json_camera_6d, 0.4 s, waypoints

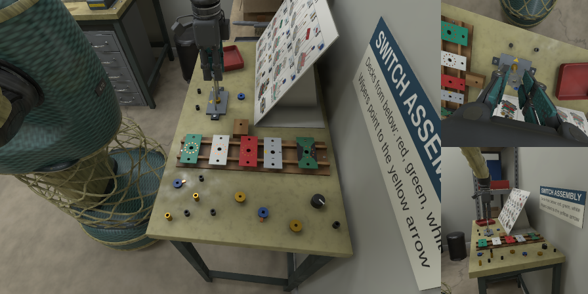R -18 -210 657, 8 60 80, 13 -80 59, 27. Camera 521, -8 -60 -80
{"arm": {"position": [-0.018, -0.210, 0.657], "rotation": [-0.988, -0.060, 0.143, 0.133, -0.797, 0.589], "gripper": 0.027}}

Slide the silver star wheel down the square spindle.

{"arm": {"position": [-0.018, -0.206, 0.661], "rotation": [-0.988, -0.059, 0.143, 0.133, -0.797, 0.589], "gripper": 0.022}}
